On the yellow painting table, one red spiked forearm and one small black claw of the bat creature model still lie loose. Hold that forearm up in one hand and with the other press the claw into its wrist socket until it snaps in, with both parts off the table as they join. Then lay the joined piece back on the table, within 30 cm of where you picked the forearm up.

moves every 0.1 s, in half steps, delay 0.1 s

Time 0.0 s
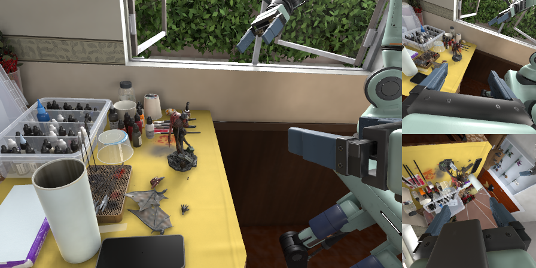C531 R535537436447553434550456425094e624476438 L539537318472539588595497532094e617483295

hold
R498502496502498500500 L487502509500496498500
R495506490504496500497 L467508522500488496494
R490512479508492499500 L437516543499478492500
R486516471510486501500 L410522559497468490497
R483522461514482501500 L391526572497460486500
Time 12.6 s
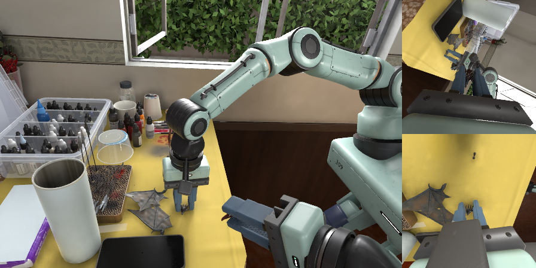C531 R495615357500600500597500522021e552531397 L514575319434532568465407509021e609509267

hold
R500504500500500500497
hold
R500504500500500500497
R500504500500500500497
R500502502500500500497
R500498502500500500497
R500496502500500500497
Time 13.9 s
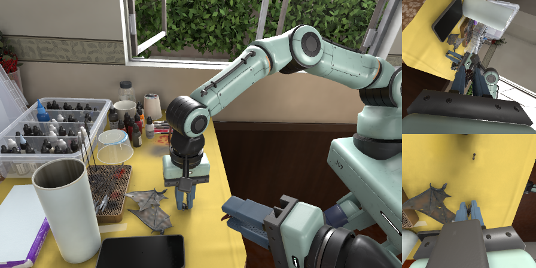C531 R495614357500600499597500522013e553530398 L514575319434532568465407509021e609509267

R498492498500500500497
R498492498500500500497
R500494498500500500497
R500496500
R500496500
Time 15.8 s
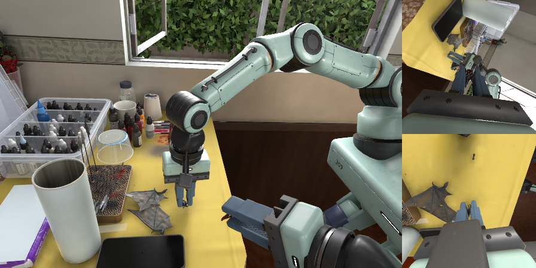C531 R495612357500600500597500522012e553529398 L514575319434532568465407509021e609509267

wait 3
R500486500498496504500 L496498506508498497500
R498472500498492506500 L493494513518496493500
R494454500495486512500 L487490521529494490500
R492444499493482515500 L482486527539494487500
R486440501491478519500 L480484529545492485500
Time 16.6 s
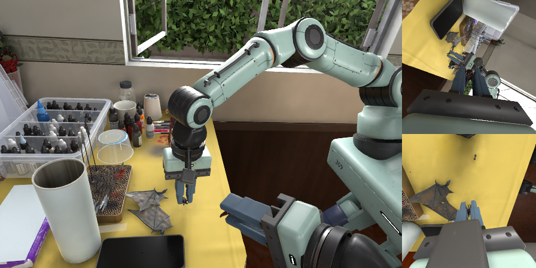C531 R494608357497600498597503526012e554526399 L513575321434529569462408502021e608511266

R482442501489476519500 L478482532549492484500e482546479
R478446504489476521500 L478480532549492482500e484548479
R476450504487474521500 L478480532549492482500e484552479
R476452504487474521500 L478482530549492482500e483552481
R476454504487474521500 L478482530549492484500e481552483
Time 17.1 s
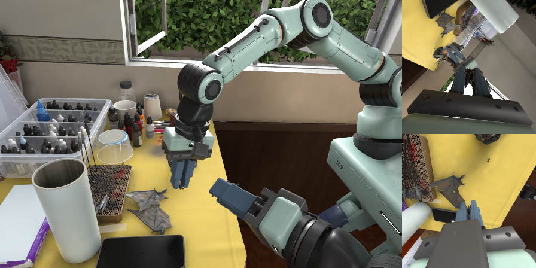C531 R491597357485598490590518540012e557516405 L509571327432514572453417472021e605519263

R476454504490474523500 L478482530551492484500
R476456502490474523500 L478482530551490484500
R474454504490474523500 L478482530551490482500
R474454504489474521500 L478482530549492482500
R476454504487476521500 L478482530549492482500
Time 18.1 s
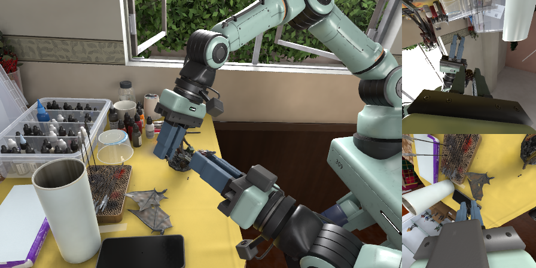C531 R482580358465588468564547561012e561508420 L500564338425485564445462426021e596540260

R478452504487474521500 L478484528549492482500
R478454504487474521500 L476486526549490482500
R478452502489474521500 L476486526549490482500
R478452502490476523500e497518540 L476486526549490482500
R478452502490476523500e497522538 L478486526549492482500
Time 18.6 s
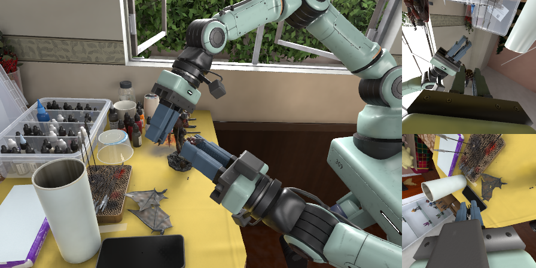C531 R477570359459579454543561567012e561508428 L495561344418473551447499415021e590550262

R480454503487476521500e495524538 L478486526549492482500
R486456501489476521500 L478486526549492484500
R494460496489478519500 L478488526549492484500
R503468492491482515500 L476490524549492484500
R513474487493486513500 L478490524549492482500
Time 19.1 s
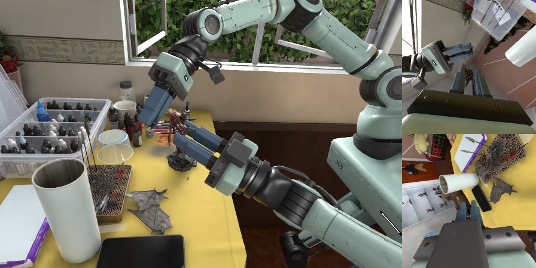C531 R474561359457569442522570568012e561512434 L491558349412469537454533418021e584558268

R519482487495490508500 L479490522543492485500
R519488489496492506500 L485492517535494487500
L491496511522496492500
L494498506512498495500
hold
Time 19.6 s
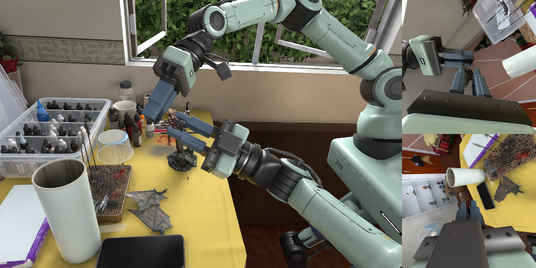C531 R477558357457564436513574566012e562512438 L487557353408469524461557428021e578565274

hold
hold
hold
R502502498490500503500
R504502496480500503500
R508504495468498506500
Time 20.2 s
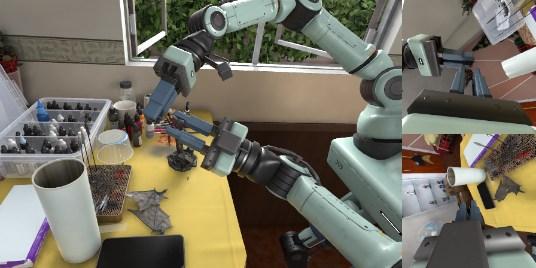C531 R477557357458563435512575565012e562512438 L487556353408470523463560429021e577566275

R508502495463498509500
R508500495469500508500
R506498498478500506500
R506496496488500503500
R506498496
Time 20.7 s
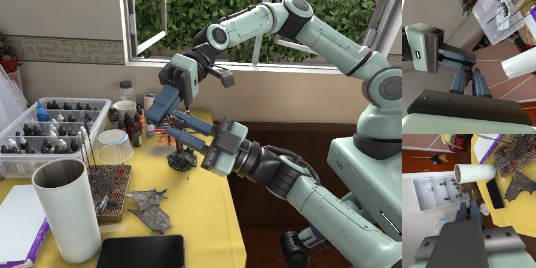C531 R478558356455547424508587549012e562519447 L487556353408470523463560429021e577566275

R506498496
R506498496
R504498496
R502496494
hold
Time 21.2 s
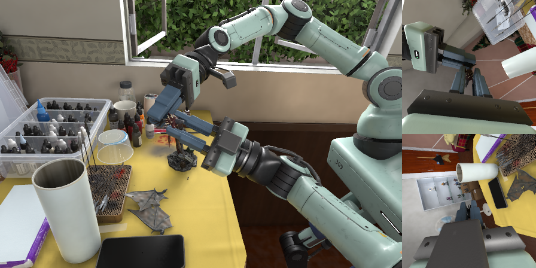C531 R479558355455545423507588547012e562519448 L487556353408469523463560429021e577566275

R500496494
R502496494
R504498496
R506498496
hold
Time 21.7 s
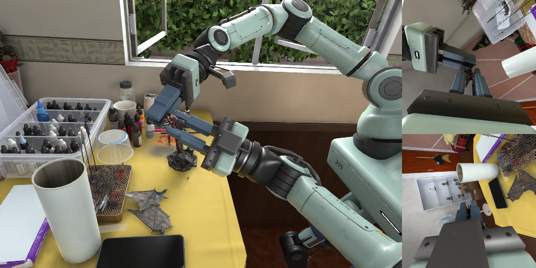C531 R479557355455546423507588548012e562519448 L487556353408469522463560429021e577566275

R506498496
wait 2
R502498498
R500500498
R496500500500500498500
R494502500502500498500
R496504502508502495500
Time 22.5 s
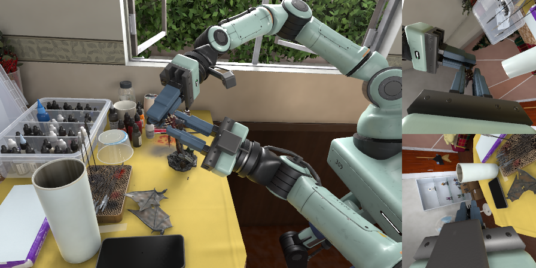C531 R479558355455546423508588548012e562519448 L487556353408469522463560429021e577566275

R500506504514504493500
R502506506517506491500
R504504506517506491500
R506502504512506493500
R508498499
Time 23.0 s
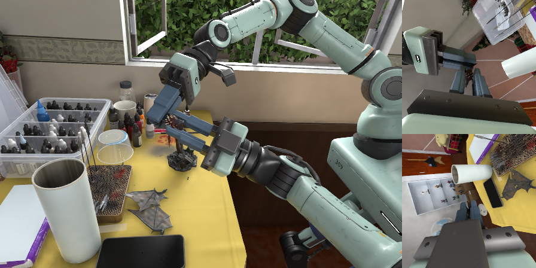C531 R479558356456554429513583555012e563514444 L487556353408470523463560429021e577566275

R508498497
R506496496
hold
R500496496
R500496496 L500500502
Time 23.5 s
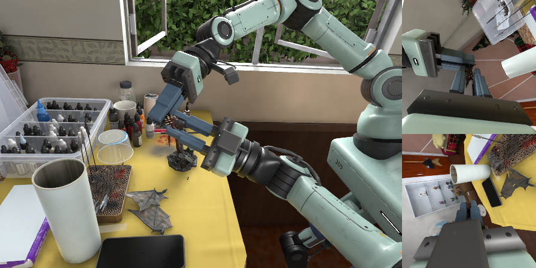C531 R480558355455556430515582556012e564511442 L487556353407469522463560429021e577566275

R498496496
R500496496
R502498498
hold
hold
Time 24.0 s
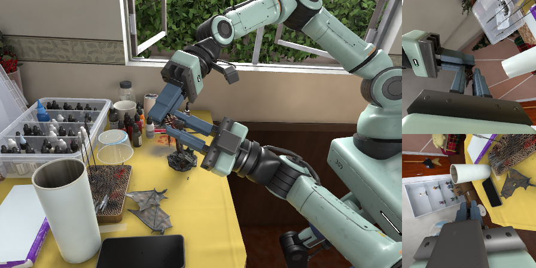C531 R480558355455556430515581556012e564511442 L487556353407469522463560429021e577566275

R502500498
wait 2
R502500498502506500500
R502500500504512498500
R502500500502516494500
R502500502499516490500
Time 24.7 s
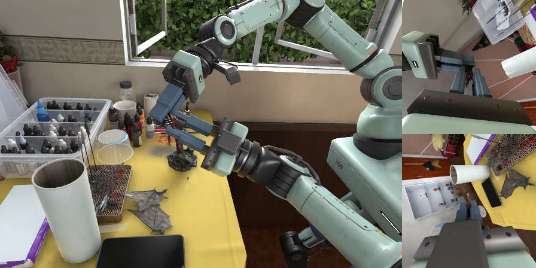C531 R480558355453557433517581556012e565509441 L487556353407469522463560429021e577566275

R502500500
R504500500
R506498496
R508498495
R508498493
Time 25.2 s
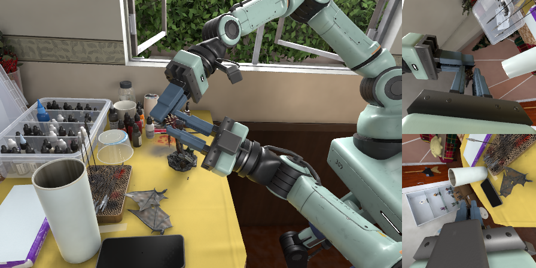C531 R481558355451559435524580555012e567506438 L487556353408469522463560429021e577566275

R510498493
hold
hold
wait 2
R504500494
R500500496498498498500
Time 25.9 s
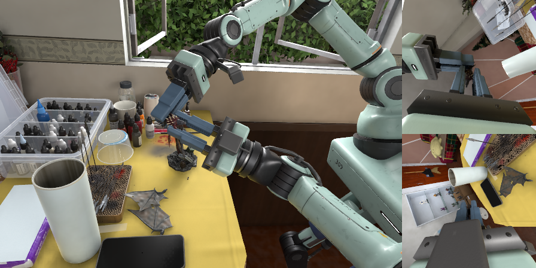C531 R481558355450559436524580555012e567505438 L488556353408469522463560429021e578566274

R498500498
R496500500
R496500500
hold
hold
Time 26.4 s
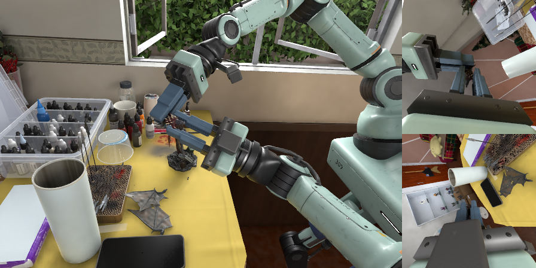C531 R480558356451559435524580554012e566506439 L487556353407469522463560429021e577566275

hold
R500500500500500500500
L500500502500500500511
hold
hold
hold
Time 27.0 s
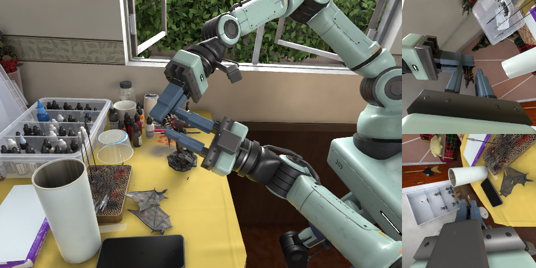C531 R480558355451558435524580554012e566506439 L487556353407470522463560429032e577566275

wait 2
L512502495
L527506490
L549510482
L566514473500500500510
L584514462
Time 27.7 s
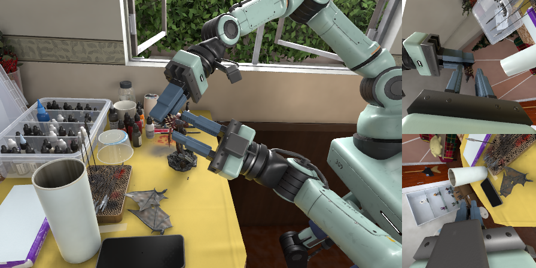C531 R480558356451559435524580554012e566506439 L492557352407470522463560429034e579566273

R502504500502500500500 L597514449500500502510
R508520503510502499500 L606512440
R517544509520506499500 L610512436500500500505
R529574516532510498500 L600510441500500500500e596490441
R538596523542512497500 L583508450e581488456
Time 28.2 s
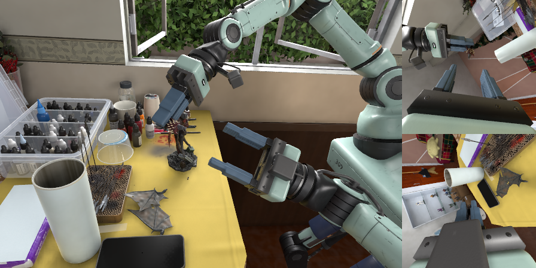C531 R482562356451563439526577559012e567505437 L511560341407469523463560429057e593567262

R544610529548514497500 L552504468
R546614533550516496500 L527502484
R549616537550516496500
R547614539552516498500
R545612537550516498500
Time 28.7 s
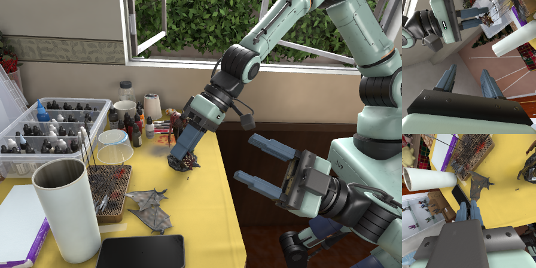C531 R491584361449579466534555577012e571496419 L519561336408469522463560429057e604566256

R543608535548516499500e523508344
R532596528538512499500
R522588521528508500500 L500500500
R511574513
R506562506
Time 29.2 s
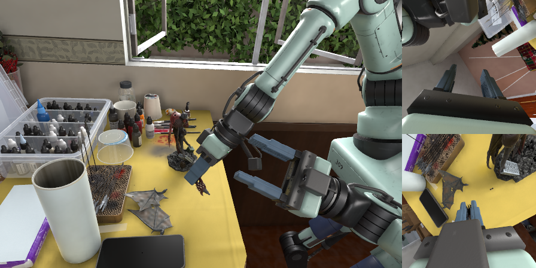C531 R498604366448585493541532585012e575497392 L519561336408469522463560429057e604566256

R502542504
R500528502
R500514500
hold
hold
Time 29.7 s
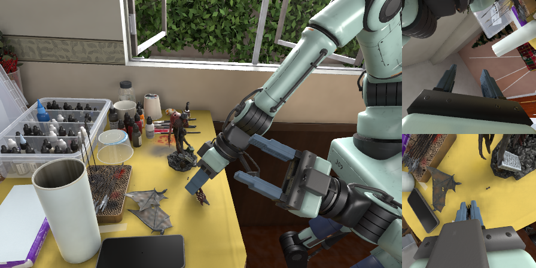C531 R498611367448585494541531586012e574503382 L519561336408469522463560429057e604566256

hold
R500500500500502500514
hold
hold
R500500500500500500500
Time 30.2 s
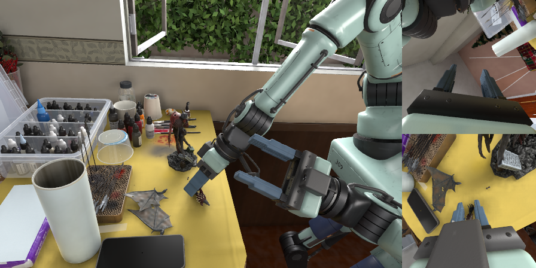C531 R498611367448585495542531586026e575503382 L519561336408469522463560429057e604566256

hold
R500490500
R500476502500500500507
R504452502
R510430501500500500524
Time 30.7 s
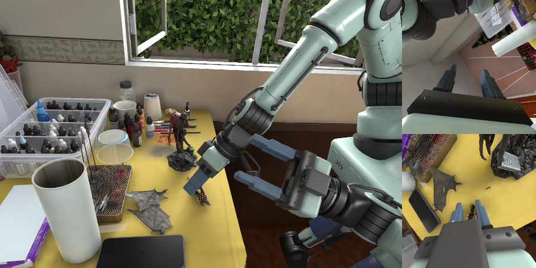C531 R498609367448585495542531586033e575502383 L519561336408469522463560429057e604566256

R520404501
R528388504500500500511
R528390504
R526408504
R518440501
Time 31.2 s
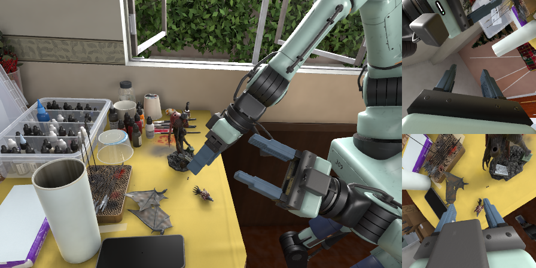C531 R502591367448585494541531586066e580491396 L519561336408469522463560429057e604566256

hold
R504488500
hold
hold
hold
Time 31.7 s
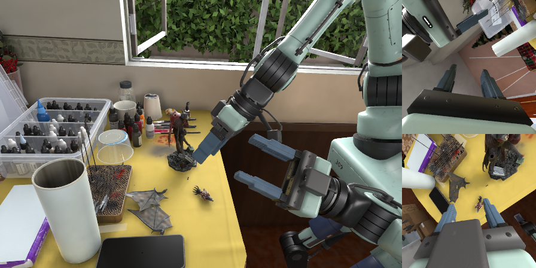C531 R504585368448585495542531586066e584487401 L519561336408469522463560429057e604566256

hold
hold
hold
hold
hold
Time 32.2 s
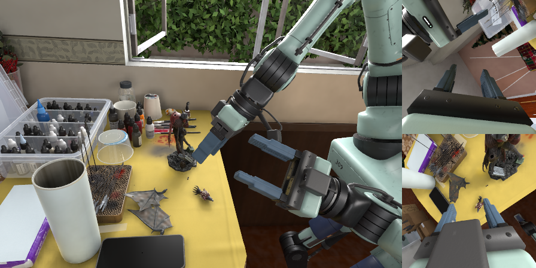C531 R504585368448585495542531586066e584487401 L519561336408469522463560429057e604566256

hold
hold
hold
hold
hold
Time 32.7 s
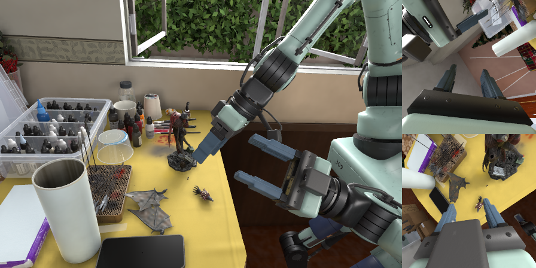C531 R504585368448585495542531586066e584487401 L519561336408469522463560429057e604566256

done
